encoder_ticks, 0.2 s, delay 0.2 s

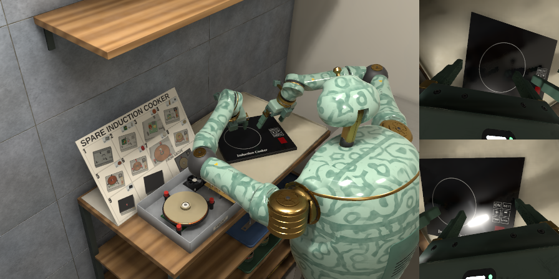R joints 118 51 -105 110 -121 81 45, 567 -217 65, 35 9 -93, -9 -99 -13, 108. L joints 98 9 -78 75 -133 90 15, 624 -48 69, 29 -31 -90, -42 -89 17, 110. Torso joints 221. Base. Camera -353 907 1079, 60 -52 -61, -65 -76 1
3391,2623,857,3305,667,2972,2563,108,3164,2150,1160,2901,540,3069,2222,110,221,0,0,2048

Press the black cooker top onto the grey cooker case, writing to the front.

3398,2636,850,3375,576,3012,2762,108,3163,2150,1160,2901,540,3068,2222,110,222,0,0,2048
